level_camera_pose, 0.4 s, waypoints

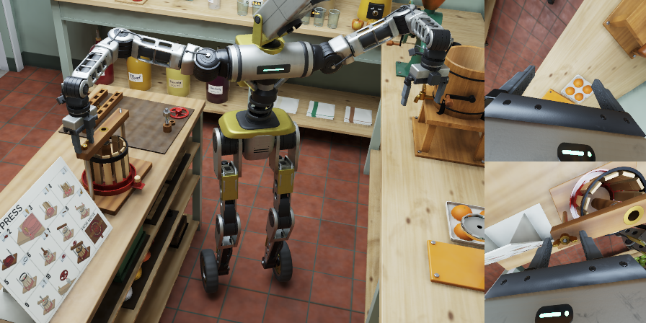R -455 1013 1412, 0 100 0, 41 0 91, 54. L 623 846 1505, 0 100 0, 97 0 23, 110. Base. Camera 1273, 3 60 80, 100 -5 0
R386753603500600500541500591054 L656712626500600500597500523110 B500500500

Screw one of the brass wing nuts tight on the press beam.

R386753603500600500541500591011
